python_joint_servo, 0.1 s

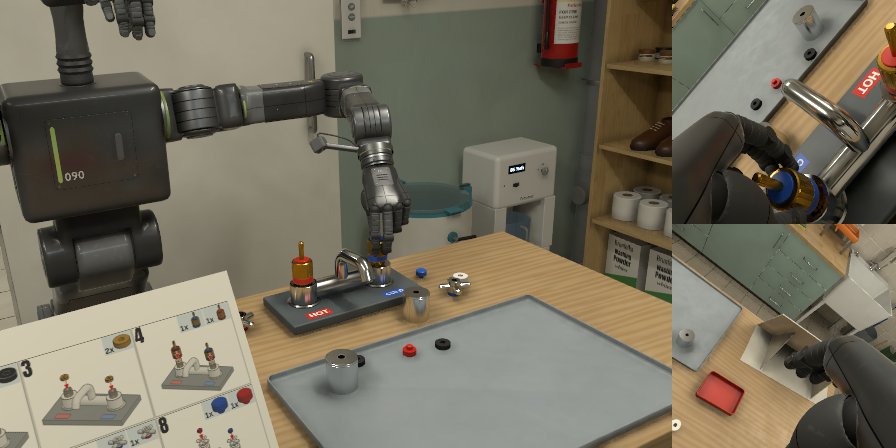R joints 139 4 -76 64 -89 107 -118, 435 39 1341, 0 0 -100, 100 0 0, 96, tips 15 -12 123, 21 106 124, 4 106 125, -13 107 122, -28 104 102. L joints 111 84 -108 107 87 -52 6, 463 409 942, -1 0 -100, -96 30 0, 26, tips 14 -27 124, 25 -68 125, 7 -68 125, -9 -40 60, -21 -40 54. Torso joints 259. Camera 1453 -177 1402, -84 43 -34, 46 88 -4
right.servo_j([2.427, 0.063, -1.324, 1.120, -1.556, 1.861, -2.068])
right.gripper.move(0.096)
right.move_thumb(0.015, -0.012, 0.123)
right.move_index(0.021, 0.106, 0.124)
right.move_middle(0.004, 0.106, 0.125)
right.move_ring(-0.013, 0.107, 0.122)
right.move_little(-0.028, 0.104, 0.102)
left.servo_j([1.940, 1.472, -1.887, 1.865, 1.527, -0.908, 0.111])
left.gripper.move(0.026)
left.move_thumb(0.014, -0.027, 0.124)
left.move_index(0.025, -0.068, 0.125)
left.move_middle(0.007, -0.068, 0.125)
left.move_ring(-0.009, -0.040, 0.060)
left.move_little(-0.021, -0.040, 0.054)
torso.move(0.259)

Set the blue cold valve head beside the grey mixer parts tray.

right.servo_j([2.425, 0.065, -1.324, 1.124, -1.556, 1.860, -2.065])
left.servo_j([1.934, 1.451, -1.882, 1.978, 1.191, -1.029, 0.715])
left.gripper.move(0.011)
left.move_thumb(0.018, -0.056, 0.113)
left.move_index(0.022, -0.052, 0.120)
left.move_middle(0.006, -0.054, 0.119)
left.move_ring(-0.010, -0.040, 0.059)
left.move_little(-0.021, -0.040, 0.053)
torso.move(0.260)
